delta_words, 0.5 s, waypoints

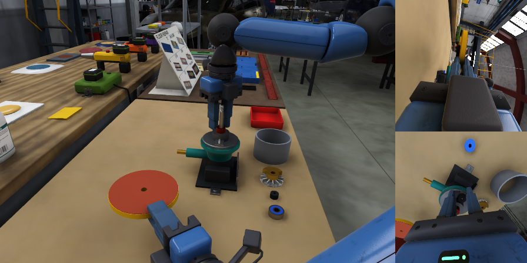R 60 294 643, 0 100 0, 85 0 53, 27. L -60 321 342, -51 0 86, 0 -100 0, 10. Base. Camera 416, 1 44 90, 100 -1 0

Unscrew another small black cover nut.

R right 10 away 1 cw 52 close 3 L up 1 tipaway 0 close 10 B500500500
